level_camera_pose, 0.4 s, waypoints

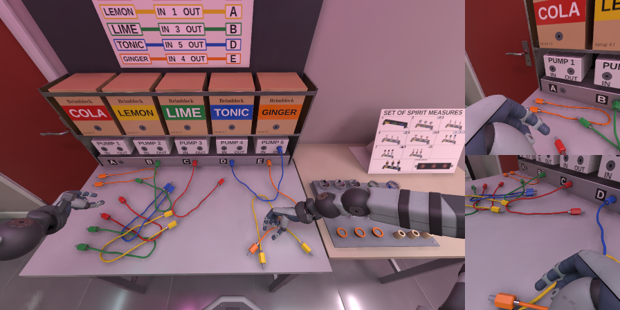R 123 573 216, -49 68 -55, -54 26 80, 16, tips 13 19 105, 13 59 105, 5 36 62, -8 34 56. L -412 459 269, 37 77 53, 82 0 -57, 18, tips 13 -18 104, 13 -60 105, 5 -37 62, -8 -34 56. Base. Head 0 45. Camera 649, 0 71 71, 100 0 0
R531643304451568445446526580016t500500500i500500500m500500500r500500500 L397615317537577553582500443018t500500500i500500500m500500500r500500500 B500500500 E500500

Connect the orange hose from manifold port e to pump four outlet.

R531648302457568441438525575016 Lt500501500
